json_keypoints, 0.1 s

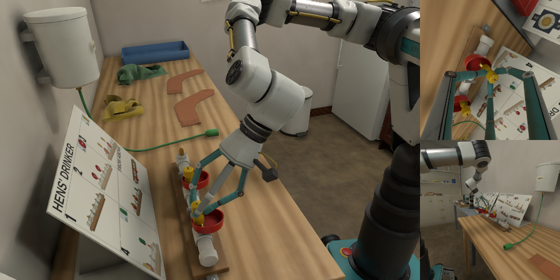R 600 167 116, 57 10 -82, 81 12 58, 21, tips 0 -14 197, 16 10 199, -16 10 198. Base. Camera 573 650 587, -1 -85 -53, -100 5 -6
{"arm": {"points": [532.0, 155.4, 213.9, 583.5, 164.9, 104.0, 616.9, 169.6, 127.8], "thumb": [0.0, -13.6, 197.4], "index": [16.4, 9.6, 198.7], "middle": [-15.7, 9.7, 198.3]}, "base": [0.0, 0.0, 0.000]}

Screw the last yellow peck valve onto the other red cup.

{"arm": {"points": [530.1, 154.7, 215.4, 587.8, 164.9, 109.9, 609.1, 168.0, 125.1], "thumb": [0.0, -8.8, 196.0], "index": [-5.6, 1.6, 190.7], "middle": [5.2, 2.9, 191.2]}, "base": [0.1, -0.1, 0.000]}
